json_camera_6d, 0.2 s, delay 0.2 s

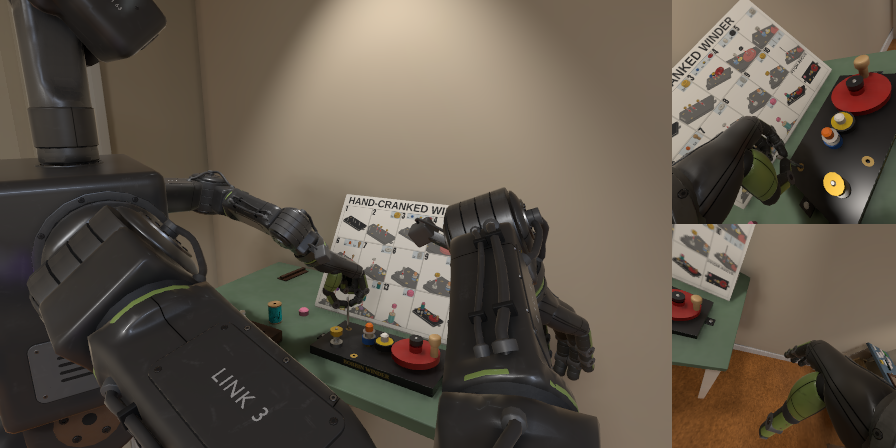R 217 179 498, 0 97 24, 84 -13 52, 96, tips 15 -12 123, 21 106 124, 4 106 125, -13 107 122, -28 104 102. L 27 178 909, 8 95 29, -89 20 -41, 0, tips 18 -37 106, 20 -52 108, 7 -45 63, -10 -43 56, -22 -42 51. Base. Camera 1264, -1 -97 -24
{"right": {"position": [0.217, 0.179, 0.498], "rotation": [-0.538, -0.204, 0.818, 0.843, -0.131, 0.522], "gripper": 0.096, "thumb": [0.015, -0.012, 0.123], "index": [0.021, 0.106, 0.124], "middle": [0.004, 0.106, 0.125], "ring": [-0.013, 0.107, 0.122], "little": [-0.028, 0.104, 0.102]}, "left": {"position": [0.027, 0.178, 0.909], "rotation": [0.445, 0.229, -0.866, -0.892, 0.198, -0.406], "gripper": 0.000, "thumb": [0.018, -0.037, 0.106], "index": [0.020, -0.052, 0.108], "middle": [0.007, -0.045, 0.063], "ring": [-0.010, -0.043, 0.056], "little": [-0.022, -0.042, 0.051]}, "base": [0.000, 0.000, 0.000]}

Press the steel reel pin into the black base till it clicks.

{"right": {"position": [0.217, 0.179, 0.498], "rotation": [-0.538, -0.203, 0.818, 0.843, -0.131, 0.522], "gripper": 0.096, "thumb": [0.015, -0.012, 0.123], "index": [0.021, 0.106, 0.124], "middle": [0.004, 0.106, 0.125], "ring": [-0.013, 0.107, 0.122], "little": [-0.028, 0.104, 0.102]}, "left": {"position": [0.029, 0.180, 0.916], "rotation": [0.445, 0.229, -0.866, -0.892, 0.198, -0.406], "gripper": 0.000, "thumb": [0.019, -0.043, 0.104], "index": [0.020, -0.047, 0.105], "middle": [0.007, -0.045, 0.063], "ring": [-0.010, -0.043, 0.056], "little": [-0.022, -0.042, 0.050]}, "base": [0.000, 0.000, 0.000]}
